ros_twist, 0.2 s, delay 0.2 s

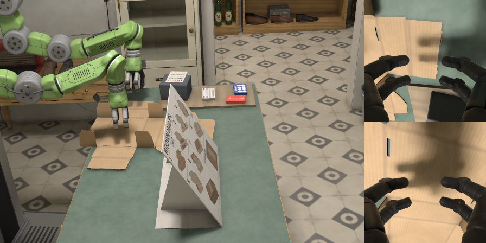R 550 -29 52, -1 2 -100, -24 97 2, 46, tips 19 -31 130, 18 30 130, -18 31 131, -18 -31 130. L 545 242 61, 0 -20 -98, 0 98 -20, 46, tips 18 31 131, 18 -31 131, -18 -31 131, -18 32 131. Base. Camera 1050 -1591 949, -15 86 -49, 99 13 -6

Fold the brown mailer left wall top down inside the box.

right_twist: {linear: {x: 0.003, y: -0.003, z: -0.108}, angular: {x: 0.00, y: 0.00, z: 0.00}}
right_gripper: {position: 0.046}
right_thumb: {thumb_x: 0.000, thumb_y: 0.000, thumb_z: 0.000}
right_index: {index_x: 0.000, index_y: 0.000, index_z: 0.000}
right_middle: {middle_x: 0.000, middle_y: 0.000, middle_z: 0.000}
right_ring: {ring_x: 0.000, ring_y: 0.000, ring_z: 0.000}
left_twist: {linear: {x: 0.002, y: -0.002, z: -0.076}, angular: {x: 0.00, y: 0.00, z: 0.00}}
left_gripper: {position: 0.046}
left_thumb: {thumb_x: 0.000, thumb_y: 0.000, thumb_z: 0.000}
left_index: {index_x: 0.000, index_y: 0.000, index_z: 0.000}
left_middle: {middle_x: 0.000, middle_y: 0.000, middle_z: 0.000}
left_ring: {ring_x: 0.000, ring_y: 0.000, ring_z: 0.000}
cmd_vel: {linear: {x: 0.000, y: 0.000}, angular: {z: 0.00}}
